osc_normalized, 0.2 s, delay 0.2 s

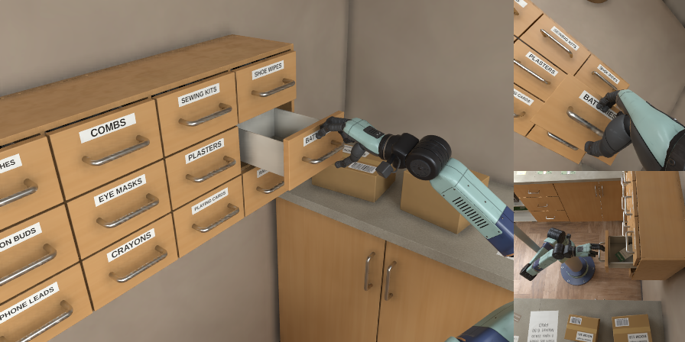R 115 -464 1279, 56 -55 -61, 44 -43 79, 67, tips 15 5 124, 24 87 125, 6 88 125, -10 40 66, -22 40 60. Camera 327 602 1785, -3 -89 -46, -100 5 -4

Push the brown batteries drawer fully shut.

[0.177, -0.178, -0.001, 0.000, 0.000, 0.000, -0.42, 0.000, 0.000, 0.000, -0.002, 0.006, 0.000, 0.000, 0.000, 0.000, 0.000, 0.000, 0.000, 0.000, 0.000, 0.000]
